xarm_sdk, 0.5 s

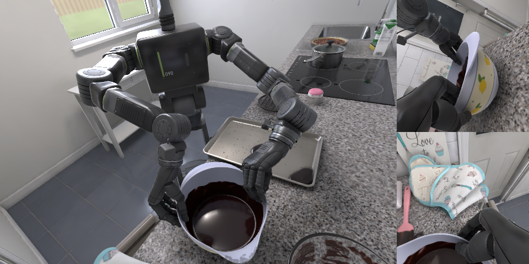R 686 -100 94, 48 35 -80, 11 -93 -34, 1, tips 14 39 124, 20 54 126, 3 55 125, -13 53 122, -28 51 109. L 676 103 95, 51 -17 -84, -5 97 -23, 2, tips 16 -36 124, 24 -53 125, 3 -54 126, -12 -57 121, -27 -61 108. Camera 951 -54 543, -79 9 -61, 21 97 -13
right.set_servo_cartesian([686.0, -99.7, 94.3, -157.2, -29.2, -4.8])
right.set_gripper_position(9)
right.move_thumb(13.8, 38.6, 124.5)
right.move_index(19.5, 54.2, 125.7)
right.move_middle(3.0, 55.0, 125.4)
right.move_ring(-12.8, 52.8, 121.7)
right.move_little(-27.5, 51.4, 109.0)
left.set_servo_cartesian([675.6, 103.2, 95.2, -164.8, 29.0, -169.6])
left.set_gripper_position(19)
left.move_thumb(15.7, -36.5, 124.3)
left.move_index(23.7, -52.9, 124.9)
left.move_middle(3.3, -54.4, 125.5)
left.move_ring(-11.8, -57.3, 120.9)
left.move_little(-27.5, -61.3, 108.5)

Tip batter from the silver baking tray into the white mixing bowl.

right.set_servo_cartesian([685.6, -99.7, 94.3, -157.2, -29.2, -4.8])
right.set_gripper_position(275)
right.move_thumb(14.8, 21.4, 124.4)
right.move_index(20.4, 70.8, 125.6)
right.move_middle(4.1, 72.2, 125.3)
right.move_ring(-12.8, 70.1, 121.6)
right.move_little(-27.5, 68.4, 109.0)
left.set_servo_cartesian([675.4, 103.3, 95.3, -164.8, 28.9, -169.6])
left.set_gripper_position(294)
left.move_thumb(15.6, -20.0, 124.4)
left.move_index(22.5, -72.0, 125.6)
left.move_middle(3.3, -72.6, 125.2)
left.move_ring(-11.8, -73.8, 122.0)
left.move_little(-27.5, -77.0, 108.5)
